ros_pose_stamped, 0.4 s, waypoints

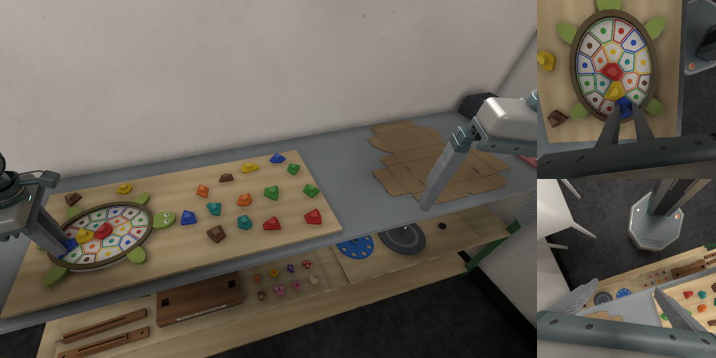R 439 -241 263, 0 0 -100, 0 100 0, 128. L 348 556 42, 0 0 -100, -84 -54 0, 26. Base. Camera 133 17 572, 69 14 -71, 20 -98 0
right_pose: {position: {x: 0.4393, y: -0.2414, z: 0.2627}, orientation: {x: 0.000, y: -1.000, z: 0.001, w: 0.001}}
right_gripper: {position: 0.1280}
left_pose: {position: {x: 0.3484, y: 0.5559, z: 0.0418}, orientation: {x: -0.879, y: 0.477, z: 0.002, w: 0.001}}
left_gripper: {position: 0.0255}
base: {forward: 0.0000, left: 0.0000, turn_left: 0.000}

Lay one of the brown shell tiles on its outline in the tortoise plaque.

right_pose: {position: {x: 0.4392, y: -0.2414, z: 0.2628}, orientation: {x: 0.000, y: -1.000, z: 0.000, w: 0.001}}
left_pose: {position: {x: 0.3492, y: 0.5572, z: 0.0633}, orientation: {x: -0.879, y: 0.477, z: 0.002, w: 0.001}}
